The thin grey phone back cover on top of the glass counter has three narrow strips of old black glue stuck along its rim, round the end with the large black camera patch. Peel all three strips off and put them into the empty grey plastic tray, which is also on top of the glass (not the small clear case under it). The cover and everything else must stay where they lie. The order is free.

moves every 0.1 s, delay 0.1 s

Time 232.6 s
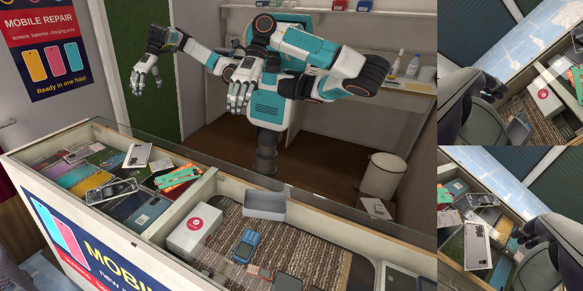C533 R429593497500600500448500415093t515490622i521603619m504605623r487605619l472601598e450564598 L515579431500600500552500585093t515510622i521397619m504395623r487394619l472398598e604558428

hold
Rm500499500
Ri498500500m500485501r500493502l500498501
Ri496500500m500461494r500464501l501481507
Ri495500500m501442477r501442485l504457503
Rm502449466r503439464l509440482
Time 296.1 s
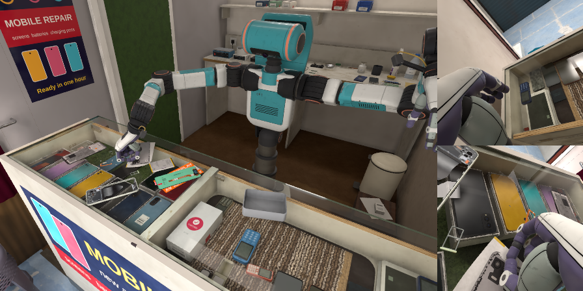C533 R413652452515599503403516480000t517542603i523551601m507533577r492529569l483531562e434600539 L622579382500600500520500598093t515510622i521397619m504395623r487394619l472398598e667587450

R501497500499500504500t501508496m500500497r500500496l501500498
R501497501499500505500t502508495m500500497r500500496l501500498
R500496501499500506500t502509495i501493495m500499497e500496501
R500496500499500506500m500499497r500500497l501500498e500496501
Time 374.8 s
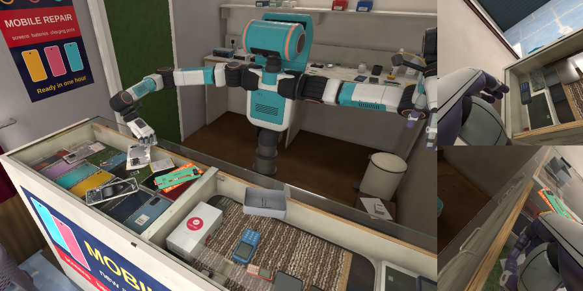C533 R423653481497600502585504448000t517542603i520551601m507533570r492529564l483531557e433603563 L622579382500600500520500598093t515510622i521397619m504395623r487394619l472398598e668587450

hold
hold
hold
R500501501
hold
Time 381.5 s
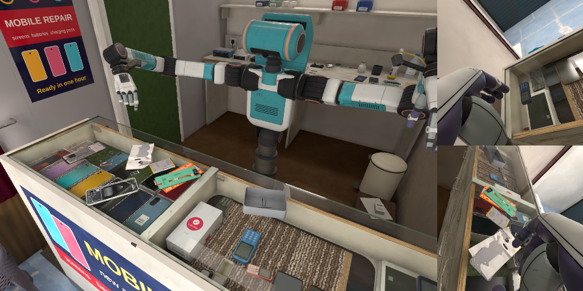C533 R411610493500600500548500412035t515510613i515585614m506536586r491532578l482532570e434592576 L622579382500600500520500598093t515510622i521397619m504395623r487394619l472398598e667587450

hold
R500500501
hold
L500499500
hold
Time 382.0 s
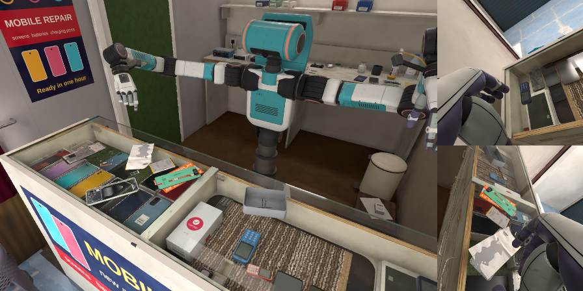C533 R411611493500600500548500412035t515510613i515585614m506536586r491532578l482532570e434592576 L622579382500600500520500598093t515510622i521397619m504395623r487394619l472398598e667587450

hold
hold
hold
hold
hold
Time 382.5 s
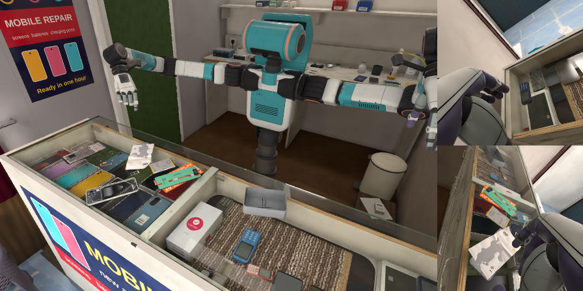C533 R411611493500600500548500412035t515510613i515585614m506536586r491532578l482532570e434592576 L622579382500600500520500598093t515510622i521397619m504395623r487394619l472398598e667587450

hold
hold
hold
hold
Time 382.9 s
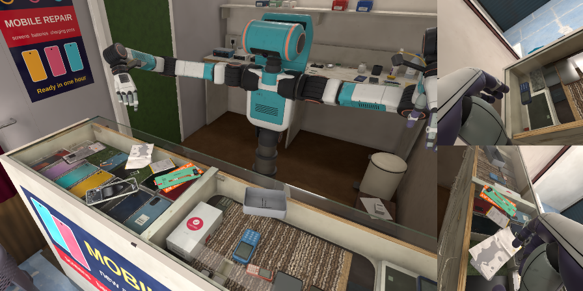C533 R411611493500600500548500412035t515510613i515585614m506536586r491532578l482532570e434592576 L622579382500600500520500598093t515510622i521397619m504395623r487394619l472398598e667587450

hold
hold
hold
hold
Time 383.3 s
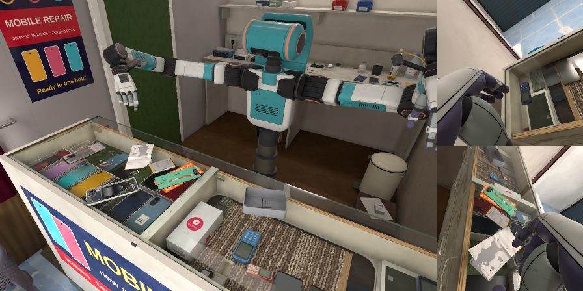C533 R411611493500600500548500412035t515510613i515585614m506536586r491532578l482532570e434592576 L622579382500600500520500598093t515510622i521397619m504395623r487394619l472398598e667587450

hold
hold
hold
hold
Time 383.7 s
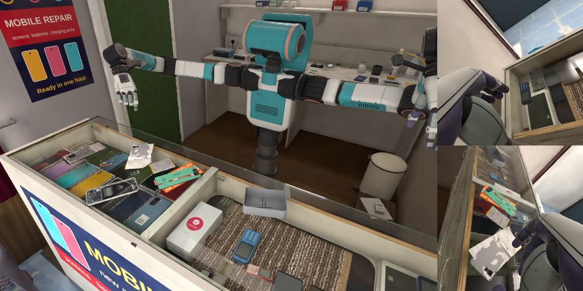C533 R411611493500600500548500412035t515510613i515585614m506536586r491532578l482532570e434592576 L622579382500600500520500598093t515510622i521397619m504395623r487394619l472398598e667587450

done
